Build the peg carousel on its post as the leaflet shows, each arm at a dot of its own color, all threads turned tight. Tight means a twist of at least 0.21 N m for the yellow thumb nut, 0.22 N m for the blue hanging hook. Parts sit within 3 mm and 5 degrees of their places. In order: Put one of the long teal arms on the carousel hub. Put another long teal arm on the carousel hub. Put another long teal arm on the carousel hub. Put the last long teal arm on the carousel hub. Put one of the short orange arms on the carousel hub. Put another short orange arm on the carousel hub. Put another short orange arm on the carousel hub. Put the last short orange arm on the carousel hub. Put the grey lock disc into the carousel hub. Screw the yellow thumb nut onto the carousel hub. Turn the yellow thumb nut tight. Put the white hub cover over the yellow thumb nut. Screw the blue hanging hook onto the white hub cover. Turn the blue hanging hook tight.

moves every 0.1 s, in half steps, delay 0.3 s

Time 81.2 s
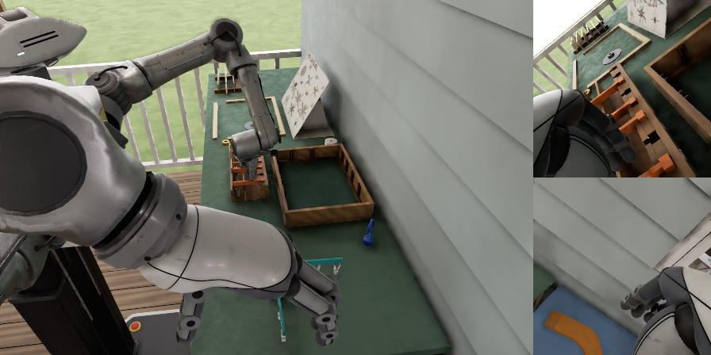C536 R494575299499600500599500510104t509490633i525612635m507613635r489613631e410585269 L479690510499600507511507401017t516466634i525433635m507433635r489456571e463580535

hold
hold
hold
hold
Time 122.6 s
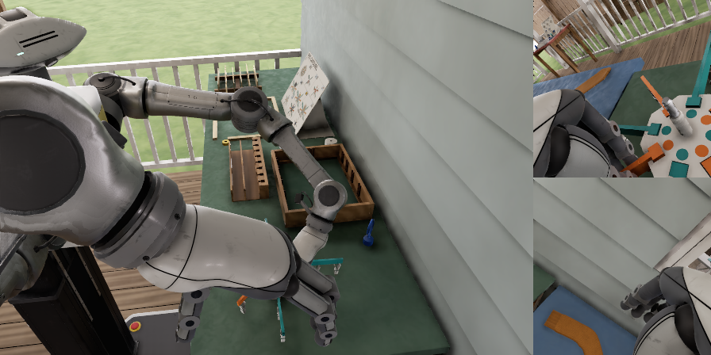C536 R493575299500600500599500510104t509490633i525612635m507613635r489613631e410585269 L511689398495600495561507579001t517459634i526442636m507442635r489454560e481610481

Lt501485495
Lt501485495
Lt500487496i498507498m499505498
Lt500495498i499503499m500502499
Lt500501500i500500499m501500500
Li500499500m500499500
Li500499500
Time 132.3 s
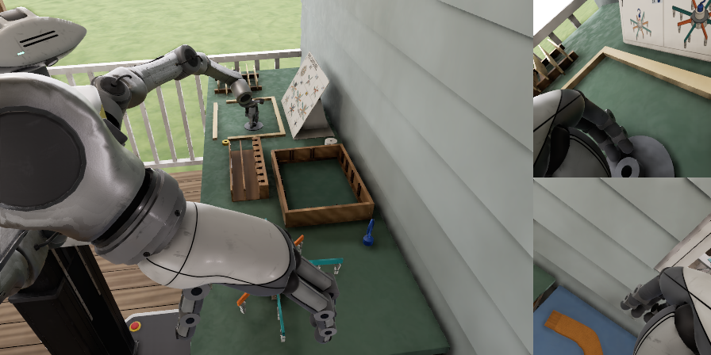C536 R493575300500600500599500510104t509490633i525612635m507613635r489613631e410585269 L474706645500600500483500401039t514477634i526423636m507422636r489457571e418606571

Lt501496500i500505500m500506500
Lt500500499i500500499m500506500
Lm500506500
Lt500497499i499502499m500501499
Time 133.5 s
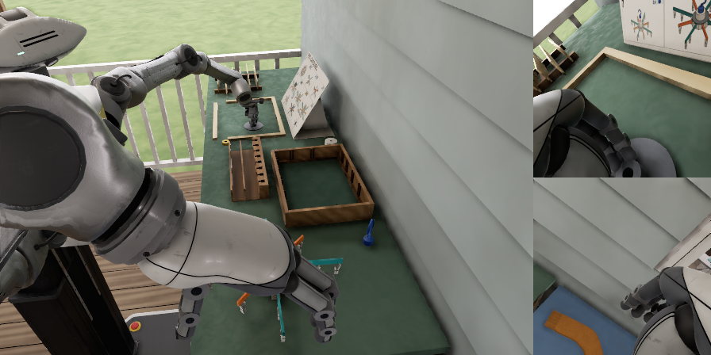C536 R493575300500600500599500510104t509490633i525612635m507613635r489613631e410585269 L474705645500600500483500401021t515471634i526433636m506434635r489457567e418605571

L499406499500502500500t500490498m500504499r500499497
L499386499t501488498i499507498
L497376497499504499500t501486497i499508498m500504498r500499498
L502376484t501485496i498509497m500505497
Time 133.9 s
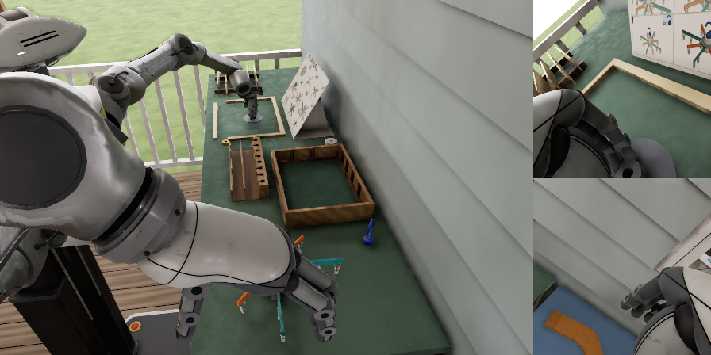C536 R493575300500600500599500510104t509490633i525612635m507613635r489613631e410585269 L474690645500600501483501401022t515471634i526433636m506434635r489456562e413593573

L507380466499504501500t501485496r500498499e461434496
L515402437499504501500t501485496m500505498
L523436405499504501500t501485496
L529466385t500486496
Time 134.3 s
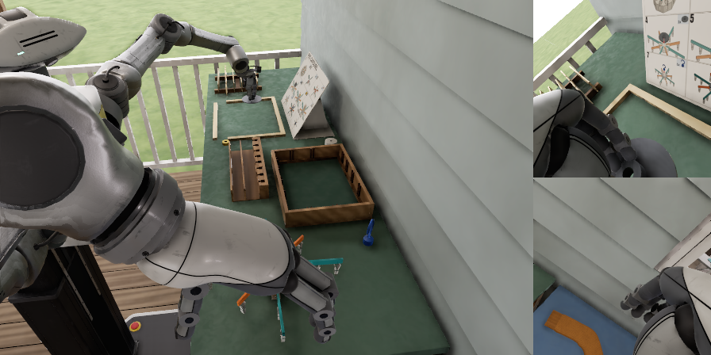C536 R493575300500600500599500510104t509490633i525612635m507613635r489613631e410585269 L474667643501600501481501402021t515471634i526433636m506434635r489455561e405581573

L532484379499504501500t500486496
L532496377t500486496
L532498377499504501500t500486496
L531498375t500486496e533486491
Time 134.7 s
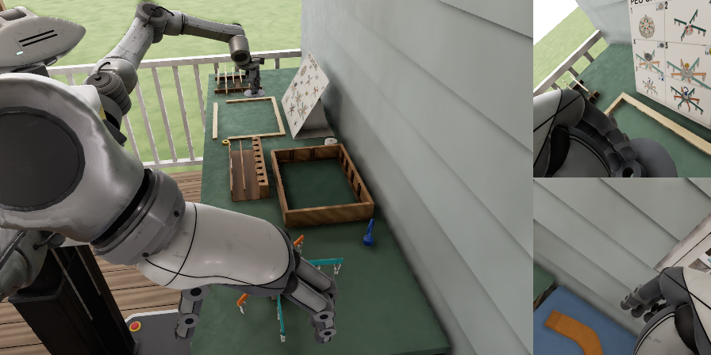C536 R493575299500600500599500510104t509490633i525612635m507613635r489613631e410584269 L480655622501600501478501402021t515471634i525433636m507434635r489453560e397571572

L531498375497504503500t500486497e543484487
L531500375497504503500t500486497i499510497
L531500375499504501500t500486497m500504499
L532500377499504501500t500485496
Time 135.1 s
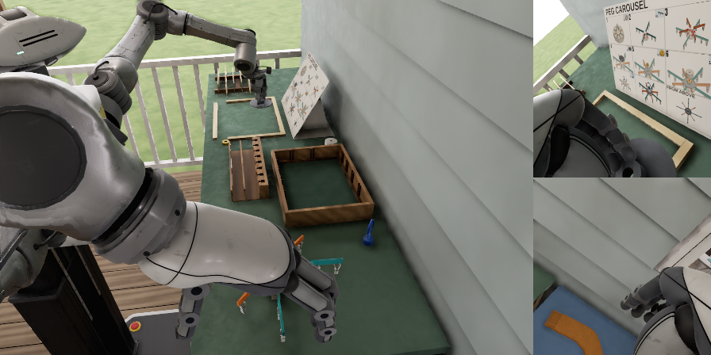C536 R493575300500600500599500510104t509490633i525612635m507613635r489613631e410584269 L487655596501600501476501403021t515471634i525433636m507434635r489453560e399569571

L531498375499504501500t500485496
L527500376499504501500t500485496e576486470
L524500376499504501500t500486496e579484464
L521498376499504501500t500486496e581490460
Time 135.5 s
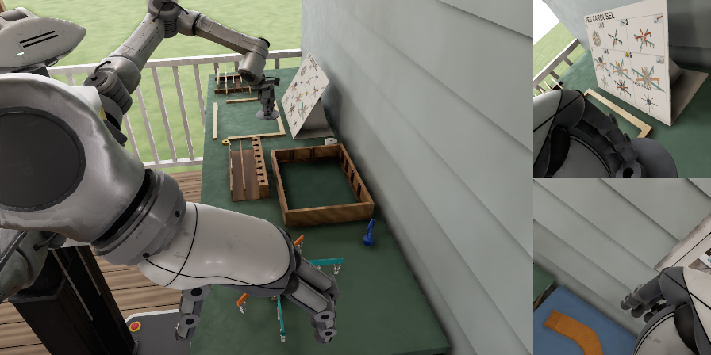C536 R493575299500600500599500510104t509490633i525612635m507613635r489613631e410585269 L495655569501600501473501404021t515471634i526433636m507434635r489453560e410566568

L518498376499504501500t500486496e581492454
L515500376499504501500t500486496e582494447
L512498376t500486497e581496443
L508498377500504500500t500486497e581498438
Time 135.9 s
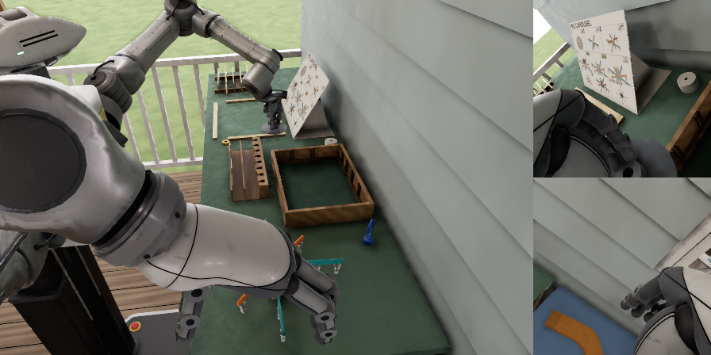C536 R493575299500600500599500510104t509490633i525612635m507613635r489613631e410585269 L500655541500600501470501405021t515471634i526433636m507434635r489453560e427564561

L505500377t500486497e579498432
L500500377497504500500t500486496e573500426
L497498377497504500500t500486496
L493498378499504501500t500486496
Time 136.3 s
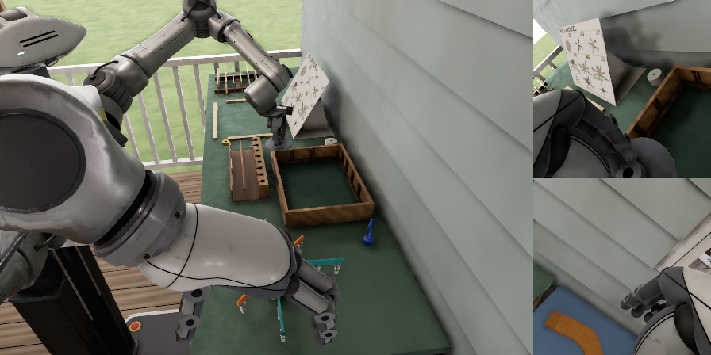C536 R493575299500600500599500510104t509490633i525612635m507613635r489613631e410585269 L503655514500600501468501405021t515471634i526433636m507434635r489453560e445562548

L485500379499504501500t500486496
L480500379500504500500t500486497
L476498380500504500500t500486497
L471498382499504501500t500486497e543502400
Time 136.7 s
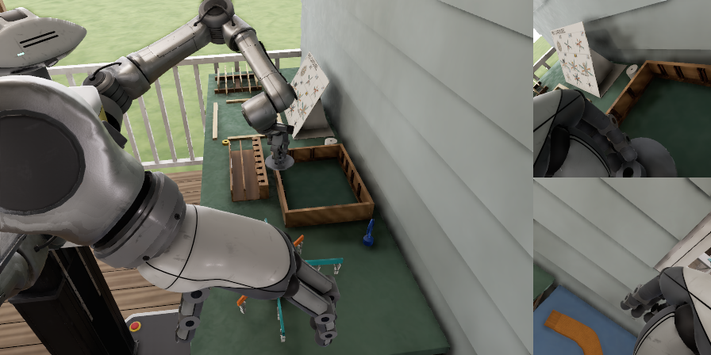C536 R493575299500600500599500510104t509490633i525612635m507613635r489613631e410585269 L503655486500600501465501406021t515471634i526433636m507434635r489453560e460562531

L466498381497504500500t500486496i498510496e537506396
L461498383497504500500t500486496e532512396
L461500386499504501500t500486497
L463500384499504501500t500485496i498510497
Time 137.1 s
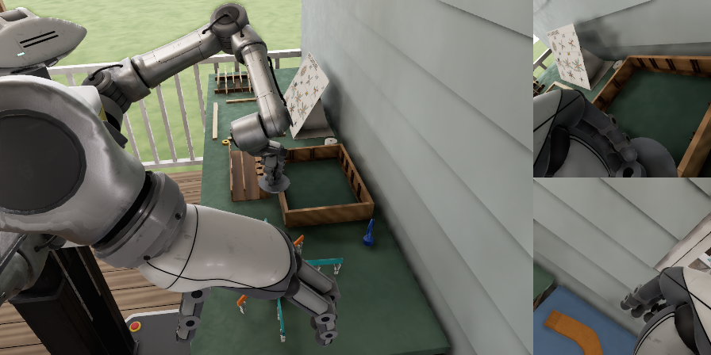C536 R493575299500600500599500510104t509490633i525612635m507613635r489613631e410585269 L498655458500600501463501407021t515471634i526433636m507434635r489453560e472563510

L463498384499504499500t500485496m500503499
L463502390499504499500t500485496
L464510400t499486497
L471518423t499486497
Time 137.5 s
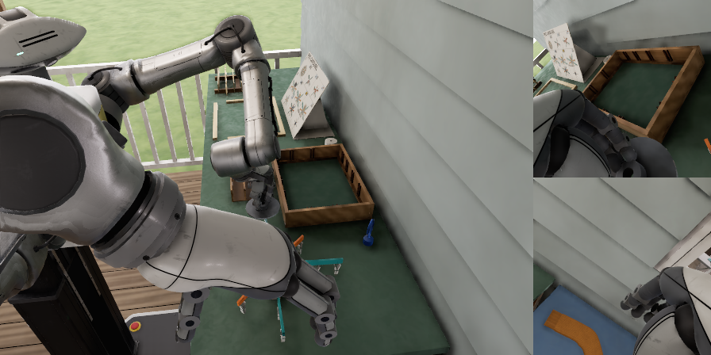C536 R493575299500600500599500510104t509490633i525612635m507613635r489613631e410584269 L489655428500600501460501408021t515471634i526433635m507434635r489453560e478566480

L483526456497502500500t499486497
L492522480t499485496
L496510496t499488497i498509497m500502499
Lt499489497i499508497
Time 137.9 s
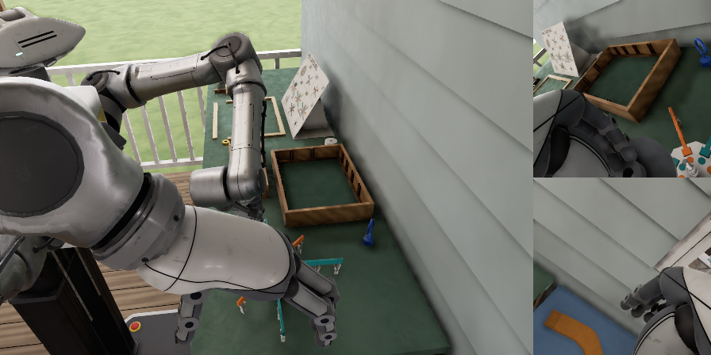C536 R493575299500600500599500510104t509490633i525612635m507613635r489613631e410584269 L483658412500600501459501409021t515471634i526434635m507434636r489453560e478570464

Lt499490498i499508498
Lt499490498
Lt499490498
Lt499489497
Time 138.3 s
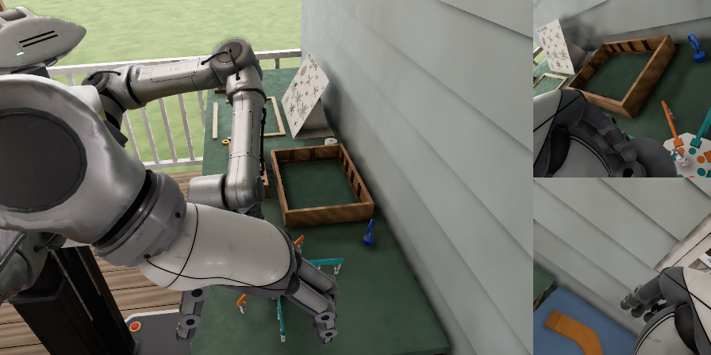C536 R493575299500600500599500510104t509490633i525612635m507613635r489613631e410584269 L483661410500600500458500409021t515471634i526434635m507434635r489453560e478573461

L497498506t499489497
Lt499489497
Lt499490497
L497498503t499490498
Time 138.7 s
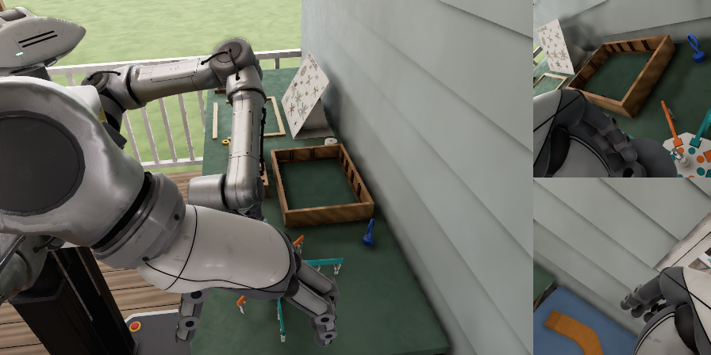C536 R493575299500600500599500510104t509490633i525612635m507613635r489613631e410584269 L483661410500600500458500409021t515471634i526434636m507434635r489453560e478573462

Lt499490498
L500500503t499490498
L516510502t499489498
L534522501501500499500t499489498
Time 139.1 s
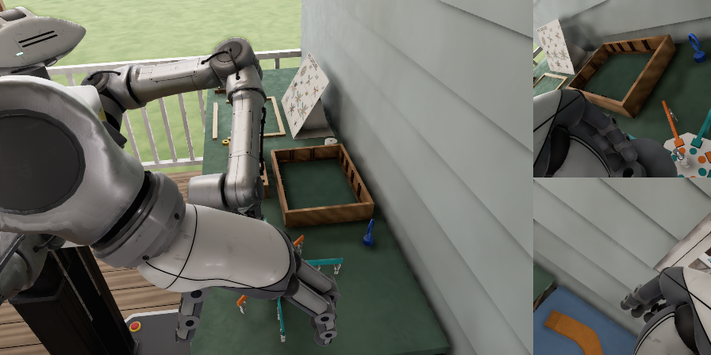C536 R493575299500600500599500510104t509490633i525612635m507613635r489613631e410584269 L483661410500600500458500409022t515471634i526434636m507434635r489453560e478573462

L549530503t499489498
L555534503501500499500t499489497
L540532501t499487497i498509497m500503499
L520524501500500497500t499486496
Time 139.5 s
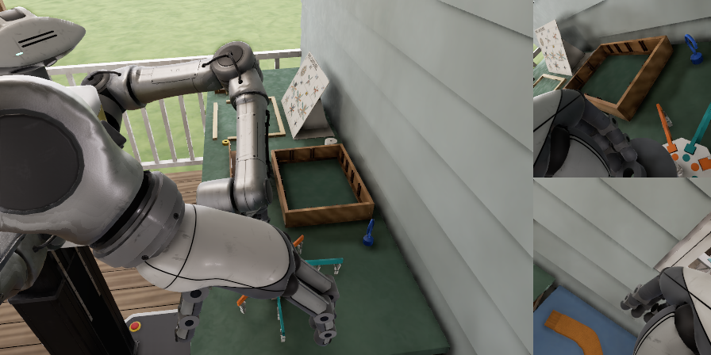C536 R493575299500600500599500510104t509490633i525612635m507613635r489613631e410584269 L490665410500600501458501409022t515471635i526434636m507434635r489453560e478576462

L507516502t499485496i498510497m500504499
L500512503t499488497i498509497m500503499
L497514503t499490497i498508497m500502499
L499518501t499490497
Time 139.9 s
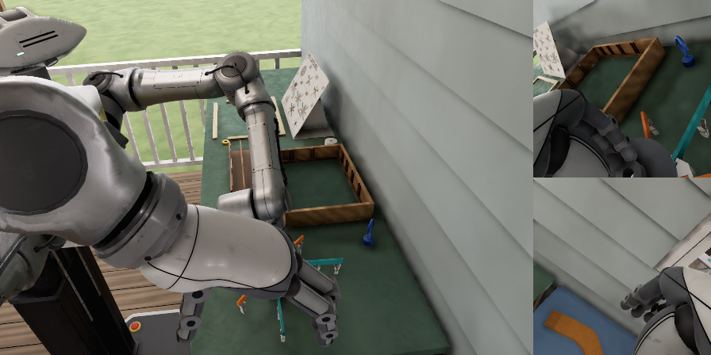C536 R493575299500600500599500510104t509490633i525612635m507613635r489613631e410584269 L496671411501600502459502409021t515471634i526433636m507434636r489453560e479581460

L499522501t499490498
L496524501t499490498i499507498
L496524501t499489498
L497522503t499489498
